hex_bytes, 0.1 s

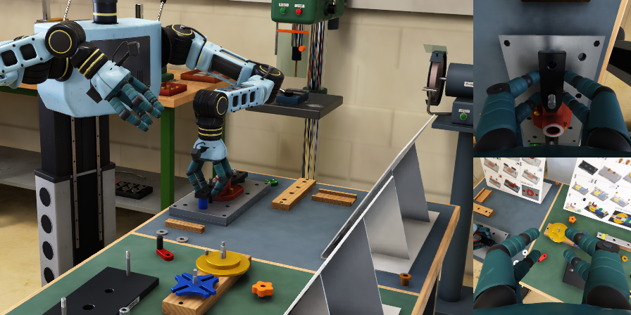R -163 324 1349, 75 67 -3, -3 0 -100, 34, tips 19 -25 131, 19 25 131, -19 25 131, -19 -26 131. L -53 586 1670, 0 100 1, -91 0 41, 27, tips 19 21 130, 19 -22 131, -19 -22 130, -19 21 131. Base. Camera 655, 1 29 96, 100 -3 0

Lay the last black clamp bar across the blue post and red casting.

800800800800800800B38800800800800800800800800800800800800800800800800800800B478008248038007DA8018007E180180082A802800800800
